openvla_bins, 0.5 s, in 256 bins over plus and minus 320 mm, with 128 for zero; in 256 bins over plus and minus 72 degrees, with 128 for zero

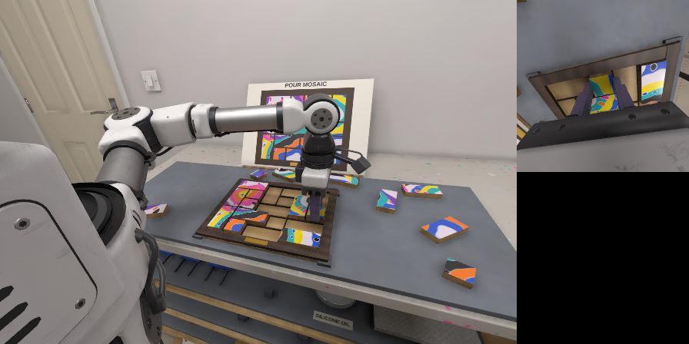R 134 87 548, 9 88 47, -35 46 -81, 37. Base. Camera 389, -9 -88 -47

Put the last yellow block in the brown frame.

128 129 129 128 127 128 112 128 128 128
